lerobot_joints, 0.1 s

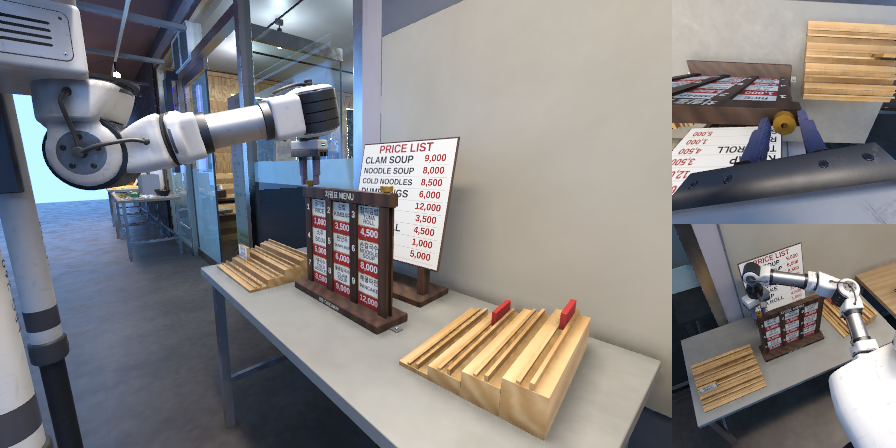R joints 22 102 -80 85 -79 100 -131, 760 205 344, 1 1 -100, -27 96 0, 38. Torso joints 653. Base. Camera 231 -630 391, 59 79 -18, 80 -60 -1
{"j1.pos": 22.4, "j2.pos": 101.8, "j3.pos": -79.8, "j4.pos": 85.4, "j5.pos": -79.4, "j6.pos": 100.2, "j7.pos": -130.7, "grip.pos": 34, "t1.pos": 652.5, "forward.pos": 0.0, "left.pos": 0.0, "turn_left.pos": 0.0}

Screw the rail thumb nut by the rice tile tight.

{"j1.pos": 22.4, "j2.pos": 101.8, "j3.pos": -79.8, "j4.pos": 85.4, "j5.pos": -79.4, "j6.pos": 100.2, "j7.pos": -130.6, "grip.pos": 0, "t1.pos": 652.5, "forward.pos": 0.1, "left.pos": 0.1, "turn_left.pos": 0.0}
